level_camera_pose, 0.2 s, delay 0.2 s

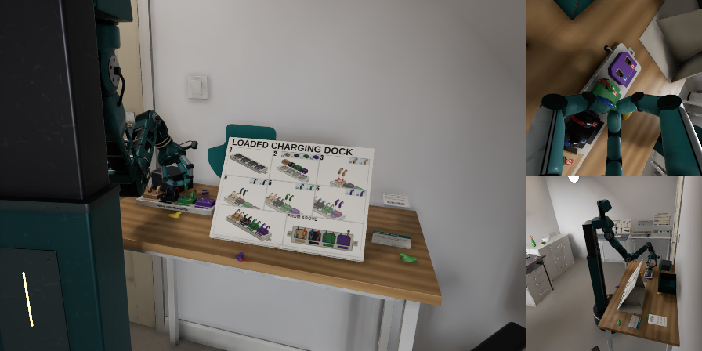R -253 367 1166, 48 82 -32, -13 -29 -95, 8, tips 0 -15 136, 10 6 136, -9 5 134. Base. Camera 446, 1 27 96, 100 -3 0
R437592541548582468487471405008t500500500i500500500m500500500 B500500500

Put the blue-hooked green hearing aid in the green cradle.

R436593542547582468489470405000t500502499i499497499m500498500
